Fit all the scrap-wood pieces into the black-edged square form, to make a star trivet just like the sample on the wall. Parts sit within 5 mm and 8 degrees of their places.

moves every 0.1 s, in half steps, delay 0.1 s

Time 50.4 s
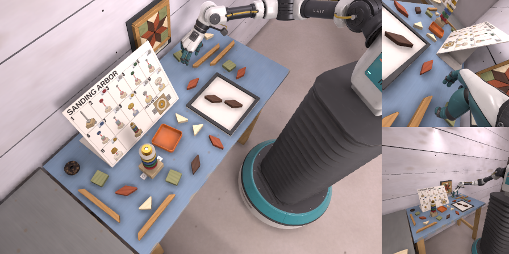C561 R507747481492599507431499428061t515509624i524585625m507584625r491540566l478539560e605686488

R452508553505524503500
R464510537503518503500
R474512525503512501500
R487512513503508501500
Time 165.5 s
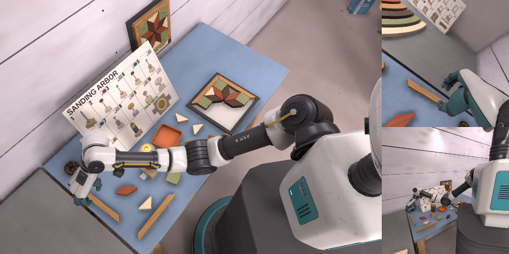C561 R426737311501600501443501418032t515524624i524571625m506571625r490540566l478539560e517700331

hold
hold
hold
hold
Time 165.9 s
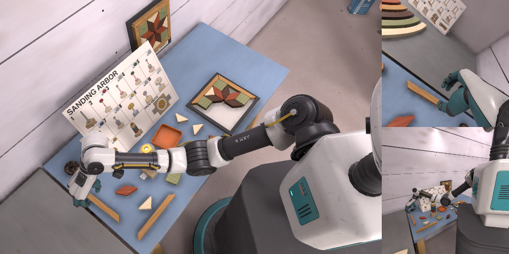C561 R427737312500600500443500418032t515524624i524571625m506571625r490540566l478539560e516699331

R500496494
hold
hold
hold
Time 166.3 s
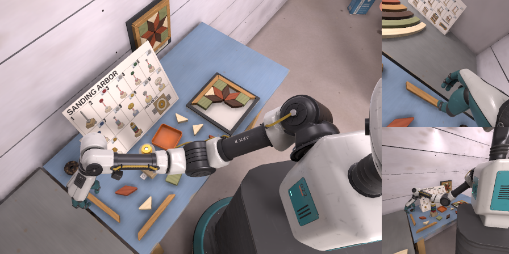C561 R426737311500600500443500418032t515524624i524571625m506571625r490540566l478539560e516699331

hold
hold
R504504494
R506512492
